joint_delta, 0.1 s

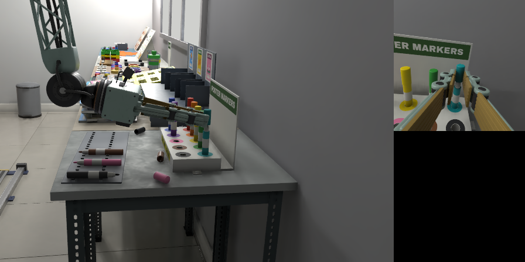R joints 28 67 102 -25 -68 5, 1019 -380 135, 98 -8 -20, -9 -100 0, 18. Torso joints 194. Base. Camera 823 -1379 388, 18 94 -27, 98 -18 4

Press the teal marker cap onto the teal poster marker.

R500511494502496497482 B500500500
